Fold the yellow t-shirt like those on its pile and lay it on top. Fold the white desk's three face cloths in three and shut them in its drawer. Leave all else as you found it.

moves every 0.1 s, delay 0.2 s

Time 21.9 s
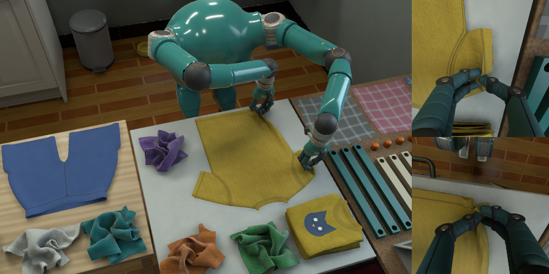C552 R564800522502600501589498545000t500496641i512507644m488508644e499721487 L605797454502600499596499528000t500505642i512494644m488494644e626735526

R498493500502502494500 L489483498498500497500
R497493500502503493500 L488483497498500496500
R497493499502503493500 L486484497497500495500
R496494499502503493500 L484485496497500495500
R495495499503504492500 L482488495497500495500
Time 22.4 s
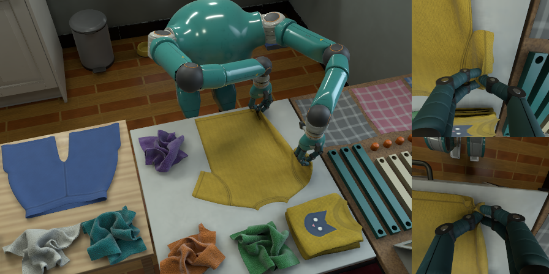C552 R563795522514599504590486540000t500496641i512507644m488507644e491719484 L599786452509599495596492528000t500505642i512494644m488494644e621728524

R495495498503504492500 L481490495497500495500
R495496498503503492500 L480493496497500494500
R495498499503503492500 L481495495497500494500
R494499499504504491500 L479497495497500494500
R494499499504504491500e475504495 L479497495497500494500
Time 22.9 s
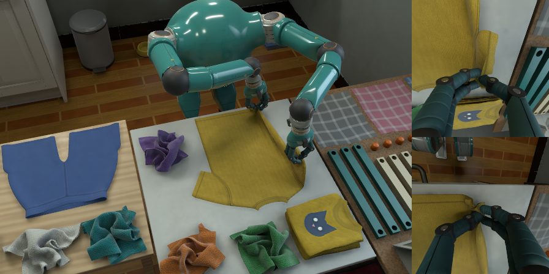C552 R562793521527596508590472534000t500496641i512507644m488507644e482720481 L590780450518598490595485529000t500505642i512494644m488494644e615725521

R494499498503503492500t500519488e478502497 L480499496497500494500
R495500499503502494500 L484500496497500495500
R496500499503502495500 L488499497498500496500
R497500499502502496500 L491500498
L495500499499500499500
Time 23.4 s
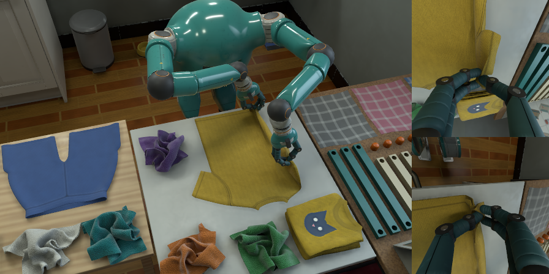C552 R559792520542590512586456526000t500496641i512507644m488507644e469723478 L579779447530594485592476530000t500505642i512494644m488494644e604723516

L499500499
hold
hold
hold
hold
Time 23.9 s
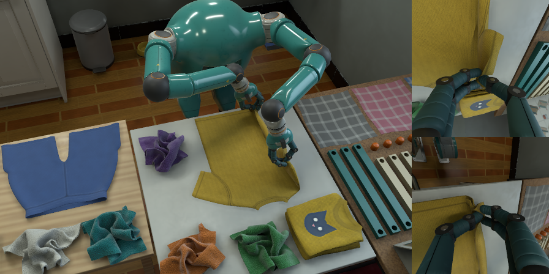C552 R558792520545589513585454524000t500496641i512507644m488507644e467724478 L577779446531594484592474530000t500505642i512494644m488494644e602723515

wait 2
R500500500500500499500 L497501500
R499500500500500498500 L493502499500500499500
R497500499501501497500 L489504498499500498500
R496501499502501497500 L486505497498500497500
R496501499502502496500 L484507496498500497500
R496501499502502495500 L483509496498501497500
